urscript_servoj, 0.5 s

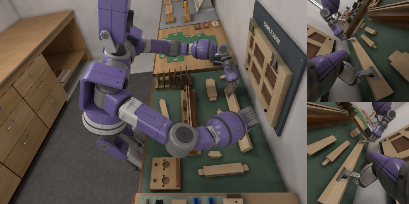R joints 85 32 -78 67 100 -48 -76, 600 -97 87, 31 0 -95, 0 100 0, 4, tips 16 34 124, 15 62 125, 7 45 63, -11 42 56. L joints 71 36 -47 63 90 -65 -89, 598 205 88, 31 1 -95, 0 100 0, 5, tips 16 -33 124, 16 -61 126, 7 -45 63, -10 -43 56. Torso joints 469. Base. Camera 352 -750 908, -18 72 -67, 98 8 -19
servoj([1.4877, 0.5648, -1.3600, 1.1671, 1.7439, -0.8318, -1.3241]) # right
rq_move(243) # right
set_thumb([0.016, 0.034, 0.124]) # right
set_index([0.015, 0.062, 0.125]) # right
set_middle([0.007, 0.045, 0.063]) # right
set_ring([-0.011, 0.042, 0.056]) # right
servoj([1.2445, 0.6359, -0.8287, 1.1029, 1.5622, -1.1401, -1.5502]) # left
rq_move(242) # left
set_thumb([0.016, -0.033, 0.124]) # left
set_index([0.016, -0.061, 0.126]) # left
set_middle([0.007, -0.045, 0.063]) # left
set_ring([-0.010, -0.043, 0.056]) # left
set_torso([0.469])
set_base([0.000, 0.000, 0.0000])

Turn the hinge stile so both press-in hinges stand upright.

servoj([1.4841, 0.5885, -1.3642, 1.2146, 1.7288, -0.8249, -1.2931]) # right
rq_move(255) # right
set_thumb([0.016, 0.043, 0.121]) # right
set_index([0.017, 0.051, 0.122]) # right
servoj([1.2283, 0.6550, -0.8227, 1.1426, 1.5665, -1.1412, -1.5296]) # left
rq_move(255) # left
set_thumb([0.016, -0.043, 0.121]) # left
set_index([0.018, -0.047, 0.121]) # left
set_base([0.000, 0.000, 0.0005])
